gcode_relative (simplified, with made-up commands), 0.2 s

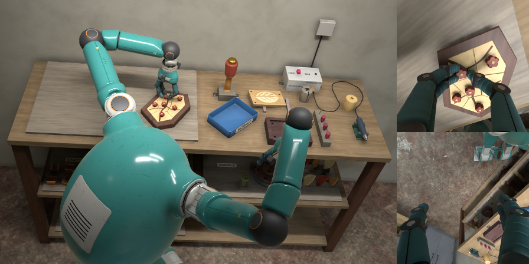R 290 -331 1113, 0 0 -100, 0 100 0, 126, tips 0 -75 146, 12 74 147, -12 74 147. L 409 360 859, -1 2 -100, 29 -96 -2, 13, tips 0 16 146, 12 -14 147, -12 -15 147. Base. Camera -542 -767 2190, 50 48 -72, 76 -65 9

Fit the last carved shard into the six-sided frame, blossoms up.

T2 G91 G1 X0.0 Y0.1 Z-0.3
T2 M100 (thumb) 0.0 5.3 1.1
T2 M100 (index) 0.0 -2.6 1.0
T2 M100 (middle) 0.0 -4.8 2.0
